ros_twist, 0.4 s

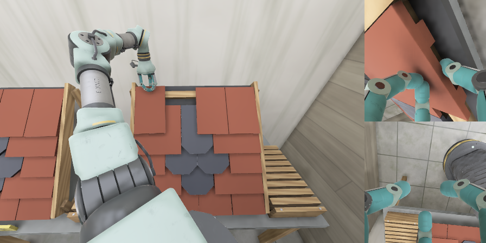R 299 -496 1283, 0 0 -100, -56 83 0, 41, tips 0 -29 147, 25 14 147, -25 14 147. L 305 730 1249, 1 1 -100, 55 83 1, 17, tips 0 27 150, 2 -10 144, -7 -9 142. Base. Head 56 38. Camera 72 72 1547, 45 65 -62, 82 -57 0

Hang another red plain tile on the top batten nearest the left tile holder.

right_twist: {linear: {x: 0.000, y: 0.001, z: 0.001}, angular: {x: 0.00, y: 0.00, z: 0.00}}
right_gripper: {position: 0.041}
right_thumb: {thumb_x: 0.000, thumb_y: 0.000, thumb_z: 0.000}
right_index: {index_x: 0.000, index_y: 0.000, index_z: 0.000}
right_middle: {middle_x: 0.000, middle_y: 0.000, middle_z: 0.000}
left_twist: {linear: {x: 0.000, y: 0.001, z: -0.003}, angular: {x: 0.00, y: 0.00, z: 0.00}}
left_gripper: {position: 0.043}
left_thumb: {thumb_x: 0.000, thumb_y: 0.059, thumb_z: 0.017}
left_index: {index_x: 0.078, index_y: -0.034, index_z: 0.027}
left_middle: {middle_x: -0.071, middle_y: -0.038, middle_z: 0.027}
cmd_vel: {linear: {x: 0.000, y: 0.000}, angular: {z: 0.000}}
head: {pan: 0.00, tilt: 0.00}
